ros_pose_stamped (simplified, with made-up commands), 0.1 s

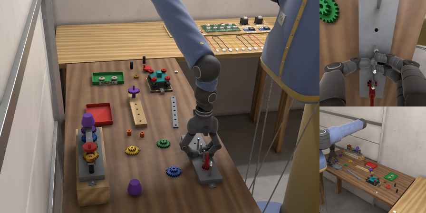R 506 166 23, 0 -3 -100, -100 -1 0, 5, tips 0 -16 158, 15 13 160, -15 11 160. Base. Camera 884 1310 915, -17 -85 -50, -98 18 2
pose: {position: {x: 0.5060, y: 0.1659, z: 0.0226}, orientation: {x: 0.711, y: -0.703, z: 0.011, w: 0.012}}
gripper: {position: 0.0050}
thumb: {thumb_x: 0.0000, thumb_y: -0.0158, thumb_z: 0.1581}
index: {index_x: 0.0152, index_y: 0.0126, index_z: 0.1599}
middle: {middle_x: -0.0152, middle_y: 0.0107, middle_z: 0.1598}
base: {forward: 0.0000, left: 0.0000, turn_left: 0.000}

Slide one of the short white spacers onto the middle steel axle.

pose: {position: {x: 0.5060, y: 0.1659, z: 0.0227}, orientation: {x: 0.711, y: -0.703, z: 0.011, w: 0.012}}
gripper: {position: 0.0046}
thumb: {thumb_x: 0.0000, thumb_y: -0.0155, thumb_z: 0.1578}
index: {index_x: 0.0152, index_y: 0.0117, index_z: 0.1596}
middle: {middle_x: -0.0152, middle_y: 0.0111, middle_z: 0.1599}
